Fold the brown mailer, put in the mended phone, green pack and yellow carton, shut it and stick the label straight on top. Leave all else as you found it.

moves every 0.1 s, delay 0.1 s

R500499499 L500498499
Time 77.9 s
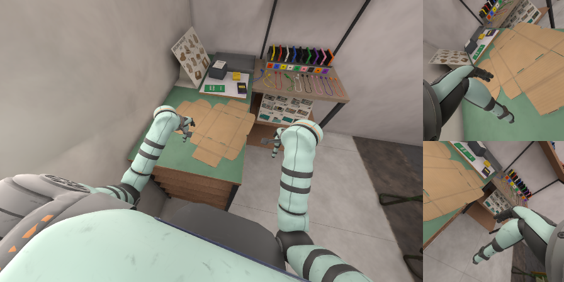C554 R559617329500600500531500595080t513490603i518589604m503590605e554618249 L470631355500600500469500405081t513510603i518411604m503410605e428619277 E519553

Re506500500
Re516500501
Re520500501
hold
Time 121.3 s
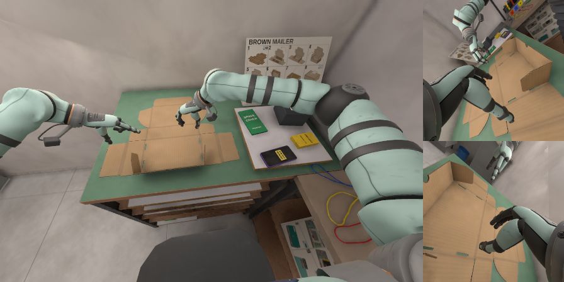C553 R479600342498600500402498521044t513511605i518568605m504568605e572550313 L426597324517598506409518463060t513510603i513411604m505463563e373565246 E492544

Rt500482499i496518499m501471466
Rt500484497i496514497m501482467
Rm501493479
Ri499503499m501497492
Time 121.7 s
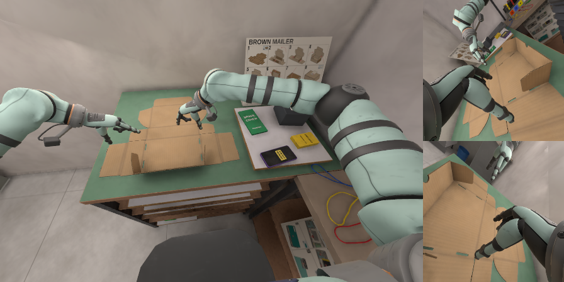C553 R479600342498600500402498521055t513494605i514586605m505538574e572550313 L426597324517598506409518463060t513510603i513411604m505463563e373565246 E492544

Rm501499494
Rm500500496
R503499500t500509501i500490500 L500500501t500492500i499505501
R507502504500498502500t500513497i500488497 L497503505t500488497i499509499
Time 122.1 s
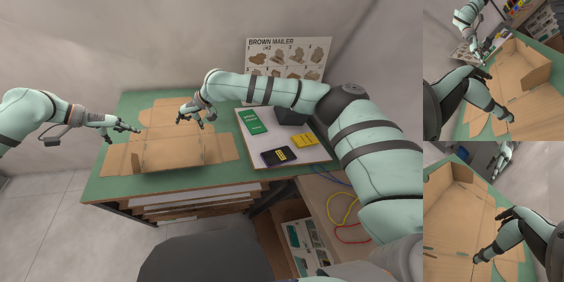C553 R479600342498600500402498521061t513489603i513589604m505537563e572550313 L426597324517598506409518463060t513510603i513411604m505463563e373565246 E492544

R513506509500497504500t500516490i500488492 L494507511500501500500t500486491i500512494
R519509513501496505500t500512487i500489487 L492512517t500487487i500511489
R522512516501494505500t500508492i500493494 L491514520500501500500i500510488
R523513517501494505500t500506500i501494499m500500498 L490515520501501499500i500503494
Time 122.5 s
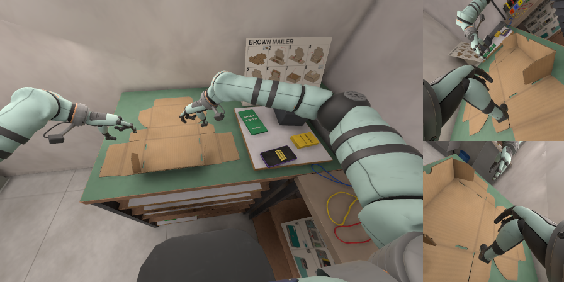C553 R484603346493600500402494517034t513507595i513572596m505537563e576555312 L423601329517598506409518464036t513494596i513426599m505463563e376568250 E492544

R522512516501494505500t500501499i500499498m500500499 L490515520t500498498i500503496
R522512515501494505500t500503499i500497498 L489515519501501500500t500497499i500502499m500500499
R521513515501494506500t500509497i501491497m500500498 L490515518501501500500t500499500i500500499m500500499
R519515513501494506500t500499498i500501499m500500501 L492518516i500500499m500501500
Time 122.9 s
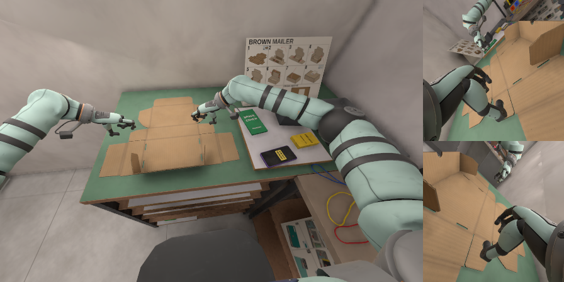C553 R493609353486599500401486507028t513511593i513567593m505537562e580564309 L418608338519598506408520466028t513489590i513432592m505463562e381572257 E492544

R516516510501495504500 L494520513500500500500t500501500m500500501
R511518507t500495499 L495519508i500501500
R507519504 L497516504501500500500
R504515502500500500500 L499514501
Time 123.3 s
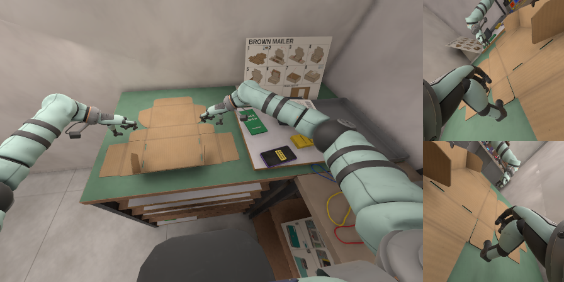C553 R499617359479598500402479500028t513512591i513567592m505537562e579571307 L414617344520598506408521466028t513489590i513432591m505463563e387576263 E492544

R502511500 L500510500
R501507499 L501506499
R501504499 L501503499
hold
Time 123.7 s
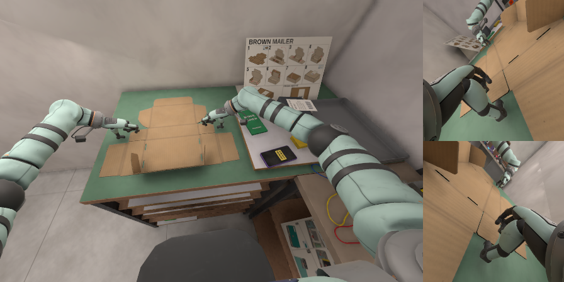C553 R500623360479598499402479500029t513511590i513568592m505537562e578574306 L414623345520598507408521467028t513489590i513433591m505463563e389578264 E492544

hold
hold
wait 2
R500498499 L500497498
hold
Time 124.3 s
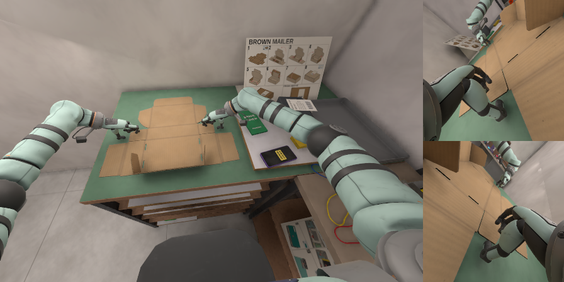C553 R500623360479598500402479500029t513511590i513568592m505537562e578575306 L414623345520598507408521467028t513489590i513433591m505463563e389578264 E492544

R500497498
L501498499
hold
R500499499
R500500499 L501500499
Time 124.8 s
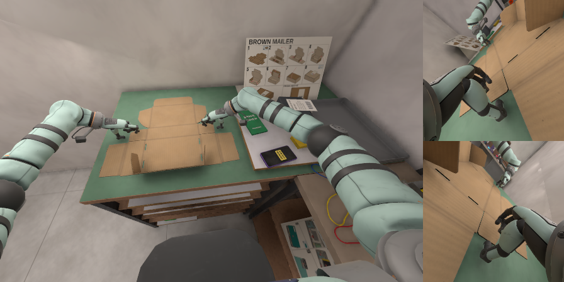C553 R500623359479598500402479500029t513511590i513568592m505537562e578575306 L414623344520598507408521467028t513489590i513433591m505463563e389578264 E492544

R499501499 L502501499
R499502498 L503502499
R499502498 L503502499
R497501498 L505500499
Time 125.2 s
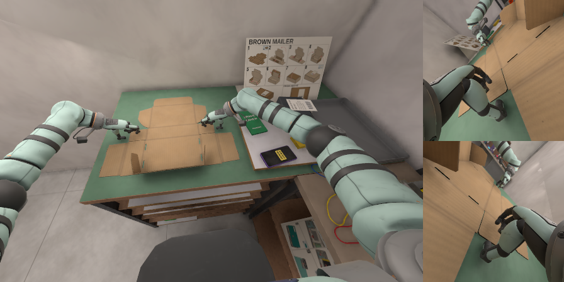C553 R500624359479598500402479500029t513511590i513568592m505537562e577575306 L414624345520598507408521466028t513489590i513433591m505463563e389579264 E492544

R494499498 L508500499
R493498498 L509500500
R493498498 L508499501
R495495498 L506496501
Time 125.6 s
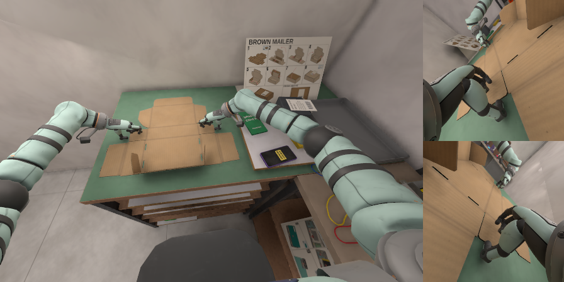C553 R498625359479598500402479500029t513511590i513568592m505537562e575576307 L416624345520598507408521466028t513489590i513433591m505463563e390579265 E492544

R497491498t500501500 L504492502
R497487498 L504487502
R496484498t500503499 L505483500
R493480497e498489505 L509480500t500497499
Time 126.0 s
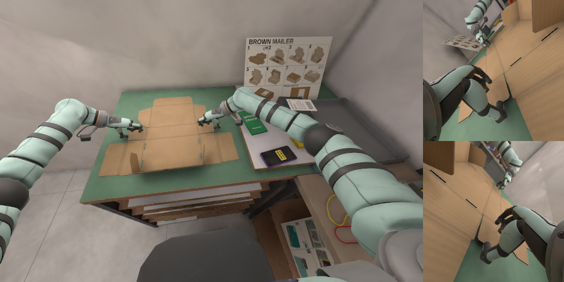C553 R496622359480598500402480500031t513509591i513568592m505537562e575574307 L417622346519598507408521466031t513491591i513433591m505463563e390578265 E492544

R489478497e496487506 L512478501
R484478496t501504499 L518478502t501496499
R478479495500500501500t501504499 L523479503t501496499
R473484494t502504499 L529484504t501495499
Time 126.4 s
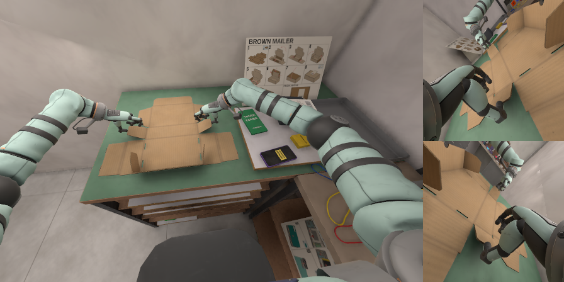C553 R492613359480598500402480500030t512509591i513568592m505537562e575568309 L421613347519598507408520466031t512491591i513433591m505463563e388575266 E492544

R470491495i500498500 L532491505t501498500i500502500
R470499495t502501500 L532500505t501497500i500504500m500500499
R472505495t502503500i501495499m500500499 L529507504t501495500i501507499m500500497
R475512496t502507499i501490497m500500497 L525514504t502491499i502512497
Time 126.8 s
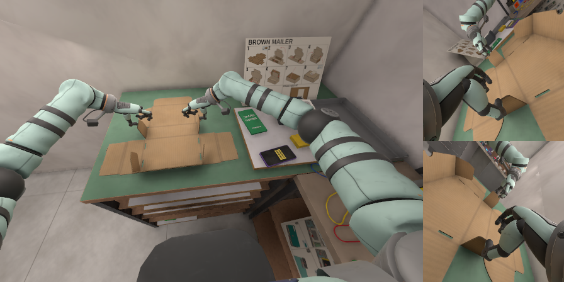C553 R480607357480598500402480500024t512515589i513566592m505537562e567566312 L433607349519598507408520466024t512485590i513434592m505463563e390573270 E492544

R479517496t503508499i502489496 L521518503t501492498i502513495m500500497
R483518496t501506499i501493498m500500497 L517519501t501493498i502511496m500500497
R489517495t500500501i500500501m500500497 L513517499t500496500i500505500
R494515495t500499501i499501502 L509516498i500501502m500500497
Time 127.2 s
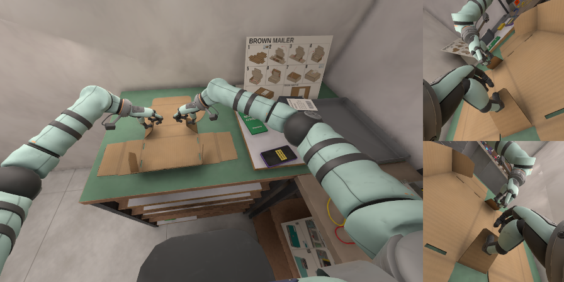C553 R471614354480598499402480500010t514523588i515555588m505537559e559569310 L443614350520598506408521466005t514474588i516449587m505463559e395577270 E492544

R498514497t501500501i500500502 L505514498t500508503i499492504m500499503
R499511498t501503500i500497500 L503510499t500511503i499492503
R500506499t500495501i499504501m500500505 L501505499t500509503i499495502m500500505
R503493500t499493502 L497493499t500510502i499496501
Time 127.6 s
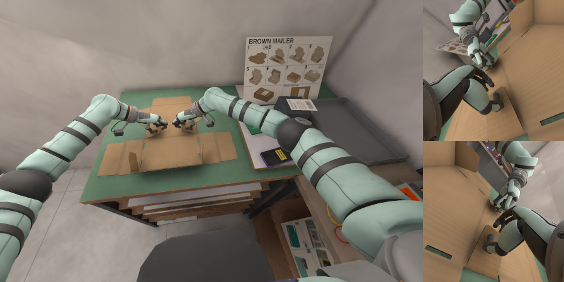C553 R469620353479598500402479500009t514524589i515555590m505537557e556573309 L445620350520598507408521467011t514477590i515444591m505463560e397581271 E492544

R507480500i499503501e507487504 L494480498i499497500
R514474500t499492501i499504500 L488474497t499508500i499495500
R520474501 L482475496t499505499
R525477503i500505500 L477478496t499502499i499495500
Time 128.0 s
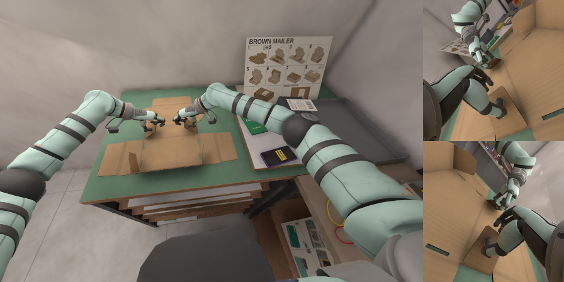C553 R472615354479598500402479500019t513516591i514560591m505537562e561569311 L442615350520598507408521466023t514487592i514440592m505463562e395578270 E492544

R528480504t500499499i500503500 L474480496t500499499e489486497
R525477503t499498499i500505500 L476476496t500500499i500496500
R519471502i499503500 L482471496i500497500
R511478501t500499500 L491478497
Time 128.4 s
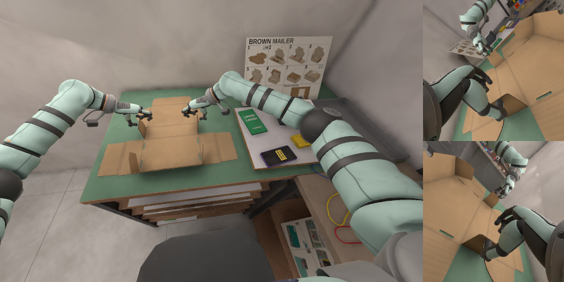C553 R483605356479598500402479500026t513512590i514565591m505537562e570564311 L431605348520598507408521466027t513489590i513434592m505463562e389572268 E492544

L497491498
R501498499 L500498499
hold
hold
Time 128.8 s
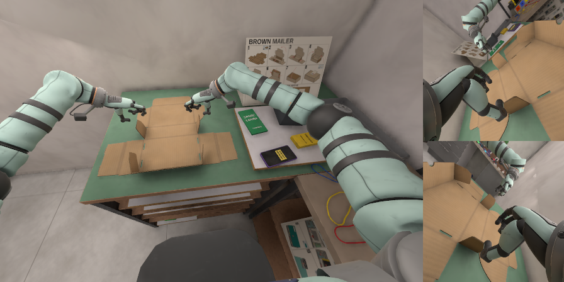C553 R485600357479598500402479500028t513511590i513567591m505537562e572562311 L428600348520598507408521466028t513489590i513433592m505463562e387569268 E492544

hold
R510501494 L493501491
R520504489 L484504483
R530507483500499500500 L476507475500501500500
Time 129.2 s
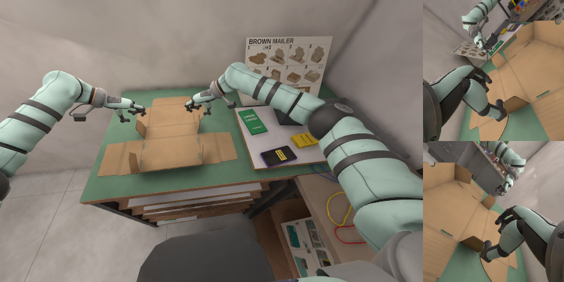C553 R487600356479598500402479500028t513511590i513567591m505537562e574562311 L427600346520598507408521467028t513489590i513433592m505463562e386570266 E492544

R538509479500498500500 L469509469500502500500
R541511477e538504483 L466510466
R542512477 L466511465499501500500
R541514478499498500500 L466512466499502500500
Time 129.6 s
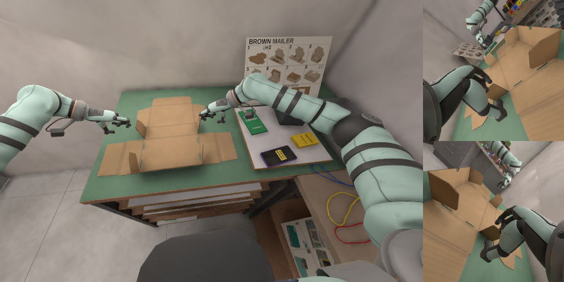C553 R500604349479598500402479499028t513511590i513567591m505537562e591564305 L416604336520598507408521468028t513489590i513433592m505463562e378571253 E492544

R538517479 L468515468500502500500
R528525484 L476524475
R517531490 L485531483
R508529495 L493530491
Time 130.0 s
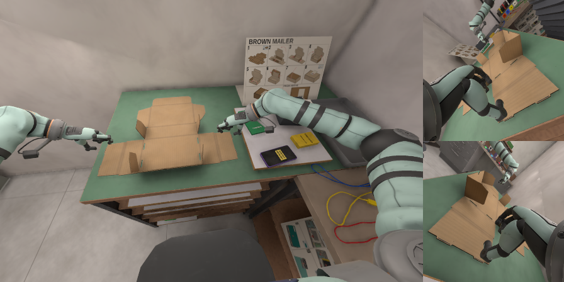C553 R518613341479598499402479497028t513511590i513567591m505537562e604567296 L401613321520598507407521470028t513489590i513433592m505463562e373572241 E492544

R504522497 L498523497
R502513498 L500514499
R500507499 L502507498
R497502499 L505502499
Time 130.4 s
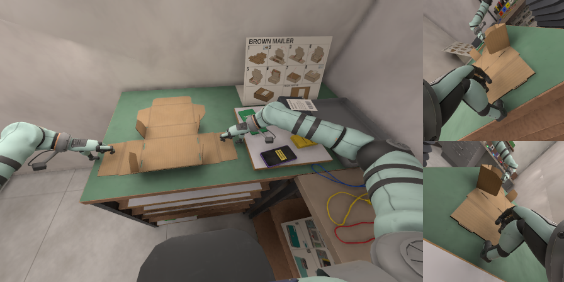C553 R520623339479598499402479497028t513511590i513567591m505537562e604573293 L399624318520598506407521470028t513489590i513433592m505463562e375577239 E492544

R494499498 L507500500
R493499498 L508500500
R494498499 L507499500t500501500
R496494499500500499500 L505495500499500501500e499495504
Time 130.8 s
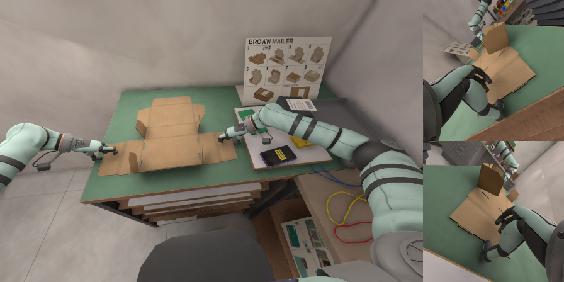C553 R518624339479598499402479497028t513511590i513567591m505537562e603574294 L401624319520598506407521470028t513489590i513433592m505463562e375578240 E492544

R497490499500500498500 L504491500499500502500
R497487498501500497500 L505487500500500503500t501498500
R495484497500500496500 L507484500499500503500
R492483497500500495500 L509482500498500504500t501496499
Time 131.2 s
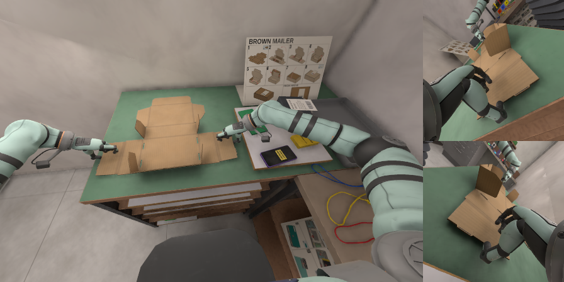C553 R517621339482598500402482497030t513509591i513567591m505537562e602571295 L402622319516598505406517470031t513492591i513433592m505463562e374575240 E492544

R489482497500500494500e491482512 L512482501498500506500
R486483497500500494500t501504498 L516482502498500506500t500495498
R483484496500500494500 L519484502498500506500
R481487496500500493500t501505498 L521488503498500506500t500494498
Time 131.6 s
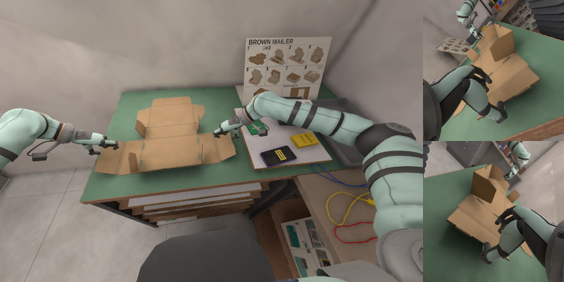C553 R513615339491600500400491497031t513508591i513567591m505537562e600564300 L405615320508600502405508469031t513492592i513433592m505463562e373570242 E492544

R481492496500500494500 L521492503498500505500t501494498
R486496497499500497500t501503499 L516496502499500503500
L508500501500500500500
R504502500500500504500 L497503499501500495500
